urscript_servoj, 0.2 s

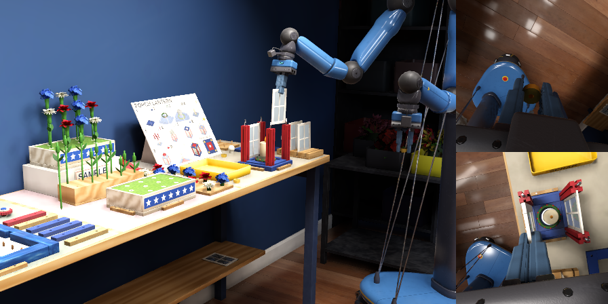R joints 0 31 94 12 -110 148, 635 -168 1153, 24 20 -95, 62 -79 -1, 3. L joints 27 -2 114 0 -109 30, 388 371 1007, 5 2 -100, 83 -55 3, 24. Torso joints 845. Base. Camera 1514 2176 1425, -27 -94 -21, -96 27 0
servoj([-0.0060, 0.5377, 1.6327, 0.2096, -1.9125, 2.5781]) # right
rq_move(246) # right
servoj([0.4696, -0.0394, 1.9970, 0.0028, -1.8975, 0.5183]) # left
rq_move(191) # left
set_torso([0.845])
set_base([0.000, 0.000, 0.0000])

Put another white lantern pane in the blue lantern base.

servoj([-0.0395, 0.5494, 1.6133, 0.2037, -1.8900, 2.6034]) # right
rq_move(254) # right
servoj([0.4672, -0.0404, 1.9996, 0.0025, -1.8988, 0.5204]) # left
rq_move(254) # left
set_base([0.000, 0.000, 0.0003])
